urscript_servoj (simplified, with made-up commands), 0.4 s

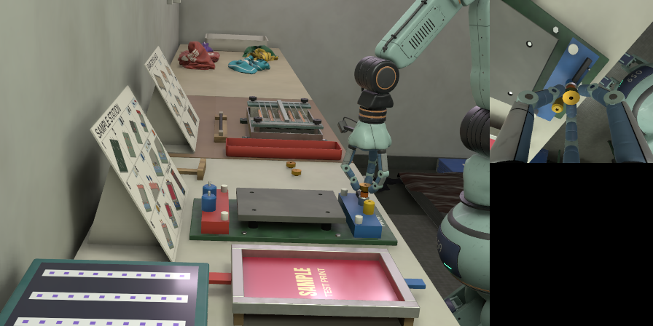R joints -16 -5 133 -5 43 -163, 278 80 89, -1 -1 -100, -100 -4 1, 25, tips 0 -20 147, 18 10 147, -18 11 147. Torso joints 208. Base. Camera 628 1444 561, -5 -95 -30, -100 4 5
servoj([-0.2779, -0.0923, 2.3274, -0.0791, 0.7455, -2.8526])
rq_move(211)
set_thumb([0.000, -0.020, 0.147])
set_index([0.018, 0.010, 0.147])
set_middle([-0.018, 0.011, 0.147])
set_torso([0.208])
set_base([0.000, 0.000, 0.0000])

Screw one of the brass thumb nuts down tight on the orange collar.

servoj([-0.2783, -0.0939, 2.3293, -0.0776, 0.7451, -2.9608])
rq_move(241)
set_thumb([0.000, -0.009, 0.143])
set_index([0.008, 0.005, 0.142])
set_middle([-0.008, 0.005, 0.142])
